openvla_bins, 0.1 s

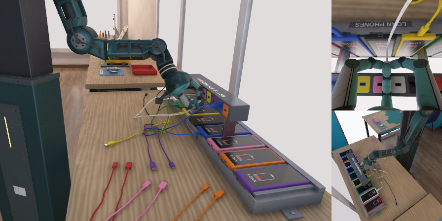R 120 -26 927, 69 60 40, 16 -66 73, 9, tips 0 -15 137, 14 8 138, 7 -4 128. Base. Camera 412, 4 -93 -36

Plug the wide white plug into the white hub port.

128 128 128 128 128 128 0 128 132 125 124 126 123 132 126 125 128 128 128
